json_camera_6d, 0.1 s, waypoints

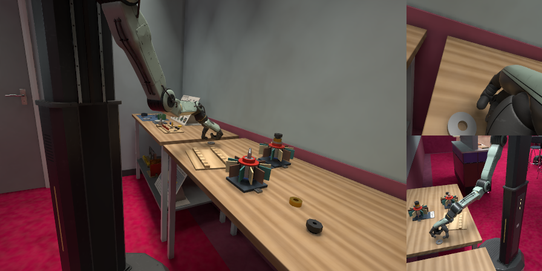R 55 31 1301, -7 87 49, 99 2 11, 30, tips 22 22 130, 22 91 131, 8 53 89, -13 48 80. Base. Camera 372, 6 -97 -24
{"arm": {"position": [0.055, 0.031, 1.301], "rotation": [-0.089, -0.491, 0.867, 0.994, 0.019, 0.112], "gripper": 0.030, "thumb": [0.022, 0.022, 0.130], "index": [0.022, 0.091, 0.131], "middle": [0.008, 0.053, 0.089], "ring": [-0.013, 0.048, 0.080]}, "base": [0.000, 0.000, 0.000]}

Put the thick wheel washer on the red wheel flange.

{"arm": {"position": [0.053, 0.038, 1.317], "rotation": [-0.098, -0.495, 0.863, 0.992, 0.017, 0.122], "gripper": 0.030, "thumb": [0.023, 0.022, 0.129], "index": [0.021, 0.091, 0.131], "middle": [0.008, 0.053, 0.089], "ring": [-0.013, 0.048, 0.080]}, "base": [0.000, 0.000, 0.001]}
